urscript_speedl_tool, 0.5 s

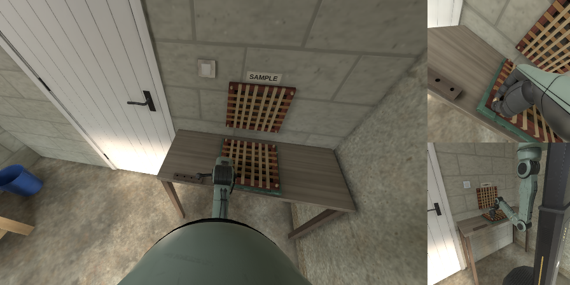R 34 737 419, -1 100 3, 17 -2 98, 0, tips 20 42 149, 22 69 150, 8 54 76, -14 52 68. Base. Head 1 49. Camera 796, 0 76 66, 100 0 0

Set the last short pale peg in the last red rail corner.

speedl(in_tool([0.000, 0.000, 0.000, 0.00, 0.00, 0.00]), a=5)
rq_move(235)
set_thumb([-0.004, -0.028, 0.004])
set_index([-0.004, 0.026, 0.005])
set_middle([0.000, 0.000, 0.000])
set_ring([0.000, 0.000, 0.000])
set_base([0.000, 0.000, 0.000])
set_head([0.00, 0.00])
